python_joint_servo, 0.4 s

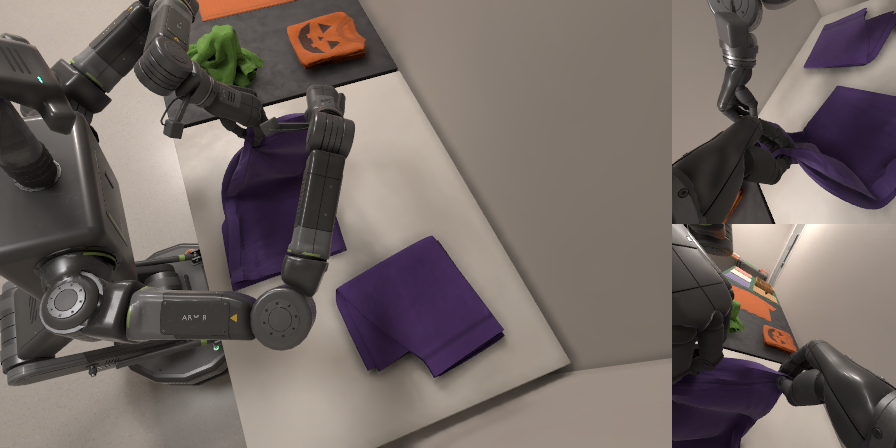R joints 102 28 -71 85 105 -56 -10, 560 32 1008, 1 35 -94, 38 87 32, 0, tips 18 50 120, 21 60 127, 4 53 124, -13 50 122, -28 52 110. L joints 115 27 -70 122 78 -100 68, 414 36 1008, 4 13 -99, -92 39 1, 0, tips 15 -46 122, 26 -59 126, 4 -60 126, -13 -53 122, -27 -53 109. Torso joints 171. Base. Camera 379 -508 1682, 17 38 -91, 92 -38 2
right.servo_j([1.773, 0.489, -1.231, 1.491, 1.841, -0.973, -0.173])
right.gripper.move(0.000)
right.move_thumb(0.018, 0.050, 0.120)
right.move_index(0.021, 0.060, 0.127)
right.move_middle(0.004, 0.053, 0.124)
right.move_ring(-0.013, 0.050, 0.122)
right.move_little(-0.028, 0.052, 0.110)
left.servo_j([2.009, 0.468, -1.227, 2.137, 1.359, -1.754, 1.179])
left.gripper.move(0.000)
left.move_thumb(0.015, -0.046, 0.122)
left.move_index(0.026, -0.059, 0.126)
left.move_middle(0.004, -0.060, 0.126)
left.move_ring(-0.013, -0.053, 0.122)
left.move_little(-0.027, -0.053, 0.109)
torso.move(0.171)
base.move(0.000, 0.000, 0.000)

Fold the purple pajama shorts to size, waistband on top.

right.servo_j([1.788, 0.376, -1.250, 1.404, 1.863, -0.971, -0.215])
right.move_thumb(0.021, 0.074, 0.106)
right.move_index(0.020, 0.035, 0.115)
right.move_middle(0.005, 0.045, 0.120)
left.servo_j([2.007, 0.557, -1.209, 2.197, 1.385, -1.779, 1.200])
left.move_thumb(0.020, -0.074, 0.105)
left.move_index(0.019, -0.037, 0.116)
left.move_middle(0.005, -0.047, 0.120)
left.move_ring(-0.013, -0.052, 0.122)
base.move(0.001, -0.006, -0.053)
